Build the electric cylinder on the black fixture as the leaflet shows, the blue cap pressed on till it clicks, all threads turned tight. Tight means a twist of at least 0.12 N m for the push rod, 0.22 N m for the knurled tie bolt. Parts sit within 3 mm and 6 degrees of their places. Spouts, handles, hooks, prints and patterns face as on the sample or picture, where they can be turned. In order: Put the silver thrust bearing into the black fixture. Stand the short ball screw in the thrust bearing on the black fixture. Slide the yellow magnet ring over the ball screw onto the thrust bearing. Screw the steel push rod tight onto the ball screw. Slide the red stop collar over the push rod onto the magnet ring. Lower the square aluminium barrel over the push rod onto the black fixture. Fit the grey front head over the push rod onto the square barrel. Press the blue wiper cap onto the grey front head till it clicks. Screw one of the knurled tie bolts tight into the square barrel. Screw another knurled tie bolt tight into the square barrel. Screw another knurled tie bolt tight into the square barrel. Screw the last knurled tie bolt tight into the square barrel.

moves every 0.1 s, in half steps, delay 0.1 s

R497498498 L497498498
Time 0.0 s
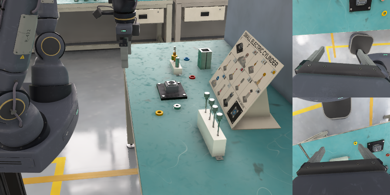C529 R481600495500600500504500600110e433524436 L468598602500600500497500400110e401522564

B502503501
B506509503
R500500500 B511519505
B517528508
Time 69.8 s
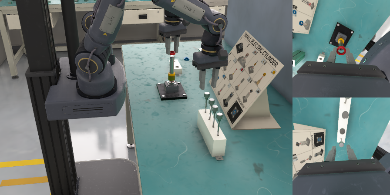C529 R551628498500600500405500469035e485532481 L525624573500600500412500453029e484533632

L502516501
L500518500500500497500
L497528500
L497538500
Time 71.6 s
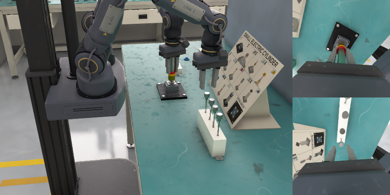C529 R551628498500600500405500469035e485532481 L526647573501600500412501453029e495540627

hold
hold
hold
L497490500
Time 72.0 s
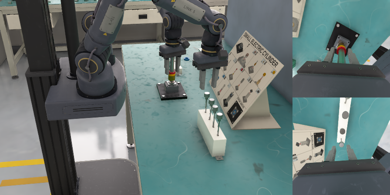C529 R551628498500600500405500469035e485532481 L526647573501600500412500453043e495541627

L497476500
L497452500
L499426502e471480521
L499408502
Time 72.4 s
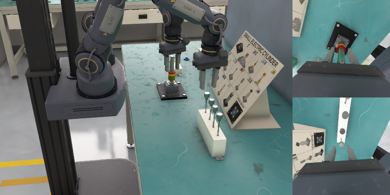C529 R551628498500600500405500469035e485532481 L526644573501600500412500453043e492538628

L499404502
L500416507500496500536
L509440519500490500500
L525470540500482500500
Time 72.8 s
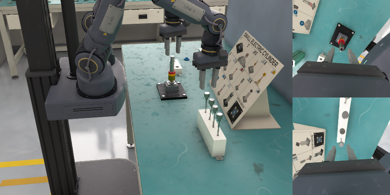C529 R551628498500600500405500469035e485532481 L526623573501600500412501452043e484533632

L542498562500472500500
L550512578500466500500
L550518578500464500500
L548518574500464500500
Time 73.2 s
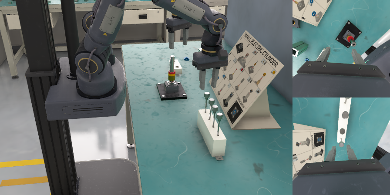C529 R551628498500600500405500469035e485532481 L534620585501600500423500436078e481533636

L548518571500464500500
L546518570500462500500
L543516567500464500500
L545516568501464498500
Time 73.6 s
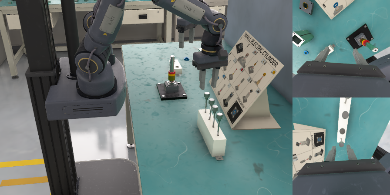C529 R551628499500600500405500469035e485532481 L544624599500600500440500420079e483536640

L545516568501462498500
L544516566500462500500
L545516568500462500500
L546518570500464500500e527532517
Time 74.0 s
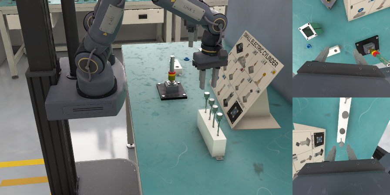C529 R551628499500600500405500469035e485532481 L555628615500600500468500405079e487539642

L548518571500464500500
L550518578501464498500
L554518580501464498500
L550522575500468500500
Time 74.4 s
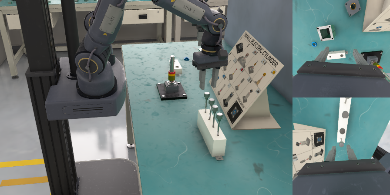C529 R551628499500600500405500469035e485532481 L565632631500600500495500400079e493546645

L541530563500474500500
L526532543501484498500
L512530521
L502520504
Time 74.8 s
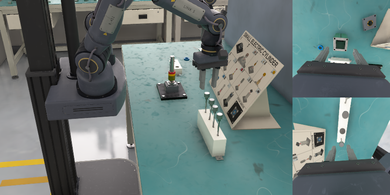C529 R551628499500600500405500469035e485532481 L574639644500600500514500401079e500555647

hold
L498500499
hold
hold
L498512499
